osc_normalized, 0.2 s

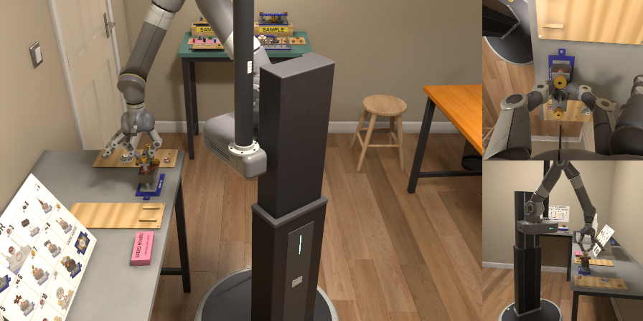R 358 298 983, 0 0 -100, 59 81 0, 21, tips 0 -26 177, 30 124 157, 0 18 178, -30 125 157. Base. Camera -1011 834 1863, 69 -48 -54, -58 -82 -1

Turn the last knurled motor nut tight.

[-0.055, 0.078, -0.002, 0.000, 0.000, 0.000, 0.88, 0.000, 0.009, -0.005, 0.000, 0.000, 0.000, 0.000, 0.000, 0.000, 0.000, 0.000, 0.000, 0.000, 0.000, 0.000]
